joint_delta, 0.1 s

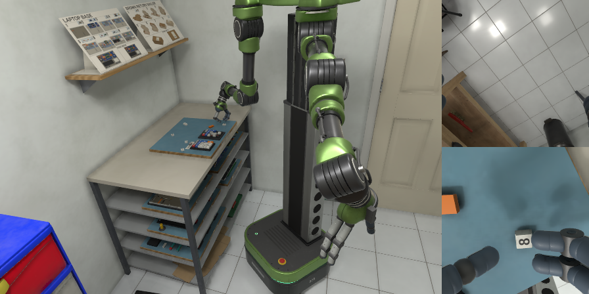R joints 100 2 86 38 -102 73, 85 -594 49, 1 0 -100, -98 -19 -1, 27, tips 0 -22 130, 12 22 131, -12 21 131. L joints 50 78 4 -31 -107 -52, 467 760 335, 0 -1 -100, -100 0 0, 126, tips 0 75 145, 12 -74 147, -12 -74 147. Torso joints 810. Base. Camera 931 1069 906, -38 -78 -49, -87 48 -10

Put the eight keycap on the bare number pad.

R512499495494497486501t500500500i500500500m500500500 L500499502500499500500
